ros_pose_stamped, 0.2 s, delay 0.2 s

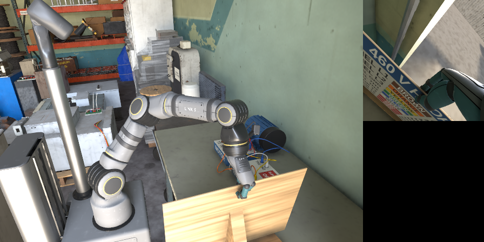R 430 -237 307, -1 32 -95, 2 -95 -32, 0, tips 13 32 104, 18 42 105, 4 44 105. Base. Camera 178 -737 764, 18 89 -41, 97 -22 -6
pose: {position: {x: 0.4301, y: -0.2372, z: 0.3071}, orientation: {x: -0.987, y: -0.009, z: 0.001, w: 0.163}}
gripper: {position: 0.0000}
thumb: {thumb_x: 0.0127, thumb_y: 0.0325, thumb_z: 0.1039}
index: {index_x: 0.0176, index_y: 0.0424, index_z: 0.1055}
middle: {middle_x: 0.0035, middle_y: 0.0436, middle_z: 0.1047}
base: {forward: 0.0000, left: 0.0000, turn_left: 0.000}

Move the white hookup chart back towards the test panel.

pose: {position: {x: 0.4077, y: -0.2180, z: 0.3411}, orientation: {x: -0.984, y: -0.069, z: 0.010, w: 0.162}}
thumb: {thumb_x: 0.0187, thumb_y: 0.0685, thumb_z: 0.0809}
index: {index_x: 0.0150, index_y: 0.0158, index_z: 0.0887}
middle: {middle_x: 0.0045, middle_y: 0.0317, middle_z: 0.0978}
base: {forward: -0.0001, left: -0.0002, turn_left: 0.000}
